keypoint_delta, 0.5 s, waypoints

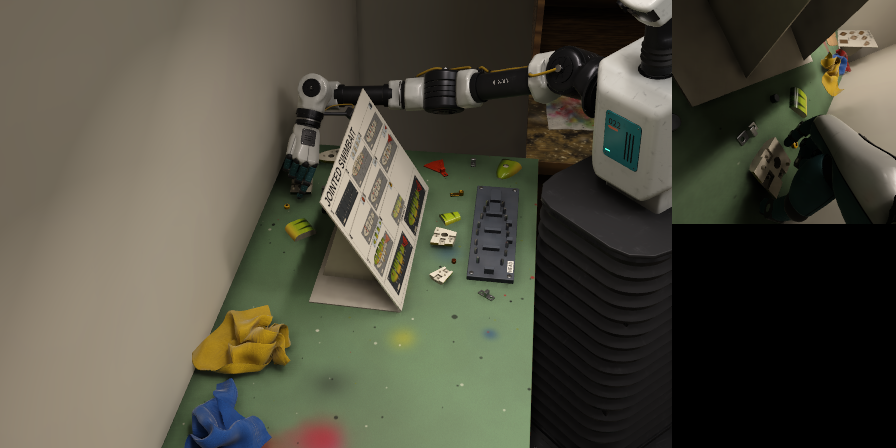R -154 1203 1657, -37 93 -4, 9 0 -100, 49, tips 15 3 124, 15 90 125, 7 44 75, -10 40 66, -21 39 60. Base. Camera 1226, -3 63 78, 100 5 0

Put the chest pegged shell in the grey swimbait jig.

R500504499501499493499499509t500506500i500493500m500500500r500501500l501500500 B500500500
